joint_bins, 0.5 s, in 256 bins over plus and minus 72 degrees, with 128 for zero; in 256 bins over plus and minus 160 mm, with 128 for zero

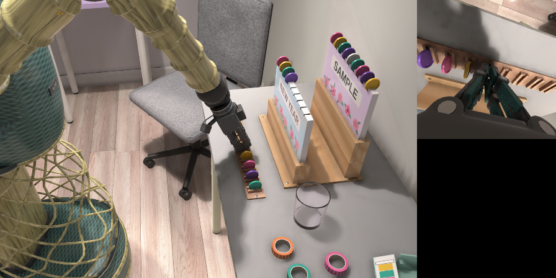R joints 132 8 25 112 88 22 -95, 754 -51 44, 38 7 -92, -17 99 1, 5. Torso joints 589. Camera 702 -959 874, -4 74 -67, 100 4 -2

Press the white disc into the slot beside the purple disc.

135 134 134 128 147 137 108 0 128
